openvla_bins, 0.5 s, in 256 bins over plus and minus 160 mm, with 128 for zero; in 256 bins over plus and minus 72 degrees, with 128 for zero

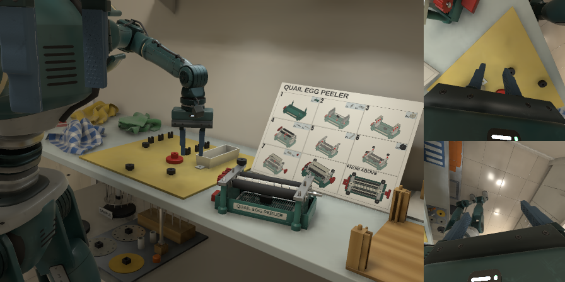R -125 -49 359, -4 96 28, -16 27 -95, 110. L -55 28 1165, -3 96 29, -100 -4 1, 39. Base. Camera 1304, 4 -96 -28

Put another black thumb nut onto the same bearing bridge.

128 128 128 128 128 128 255 86 141 154 131 66 109 89 128 128 128
